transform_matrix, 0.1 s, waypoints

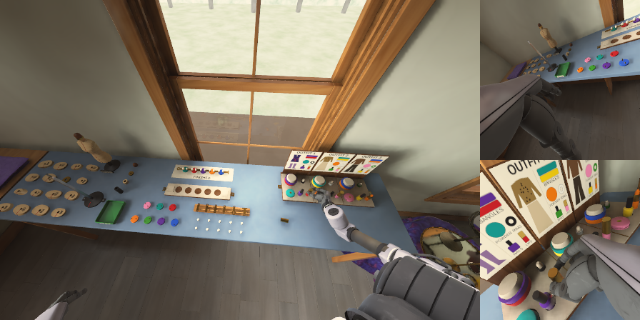R 294 -600 67, 80 6 -60, -8 -97 -21, 10, tips 15 29 124, 22 64 125, 5 45 65, -12 42 58, -28 40 53. L 430 400 239, 0 0 -100, -100 0 0, 96, tips 15 12 123, 26 -105 124, 5 -106 125, -16 -106 122, -40 -102 103. Base. Camera 219 -43 908, 47 -35 -81, -59 -81 0
right matrix: 0.597 -0.080 0.798 0.294 -0.215 -0.974 0.064 -0.600 0.773 -0.210 -0.599 0.067; gripper: 0.010; thumb: 0.015 0.029 0.124; index: 0.022 0.064 0.125; middle: 0.005 0.045 0.065; ring: -0.012 0.042 0.058; little: -0.028 0.040 0.053
left matrix: 0.000 -1.000 0.000 0.430 -1.000 0.000 0.000 0.400 0.000 0.000 -1.000 0.239; gripper: 0.096; thumb: 0.015 0.012 0.123; index: 0.026 -0.105 0.124; middle: 0.005 -0.106 0.125; ring: -0.016 -0.106 0.122; little: -0.040 -0.102 0.103
base: 0.000 0.000 0.000

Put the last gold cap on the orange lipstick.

right matrix: 0.459 -0.129 0.879 0.299 -0.387 -0.919 0.068 -0.587 0.799 -0.372 -0.472 0.127; gripper: 0.017; thumb: 0.015 0.025 0.124; index: 0.022 0.068 0.125; middle: 0.005 0.044 0.073; ring: -0.011 0.040 0.065; little: -0.027 0.038 0.058
left matrix: 0.000 -1.000 0.000 0.430 -1.000 0.000 -0.001 0.400 0.001 0.000 -1.000 0.239
